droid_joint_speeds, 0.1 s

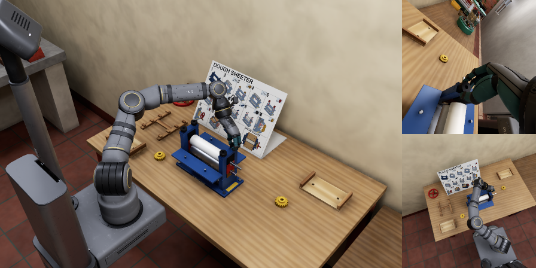R joints -42 64 -78 77 25 79 84, 516 -104 1001, 0 0 -100, -33 -94 1, 17, tips 10 24 104, 21 55 105, 3 54 104. Torso joints 574. Base. Camera -374 -855 2015, 54 56 -64, 70 -71 -3

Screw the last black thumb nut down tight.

[0.33, 0.15, 0.04, -0.48, 0.10, 0.59, 0.56, 0.97, 0.000, 0.000, 0.000, 0.000, 0.000, 0.000, 0.000, 0.000, 0.000, 0.000, 0.000, 0.000, 0.00]
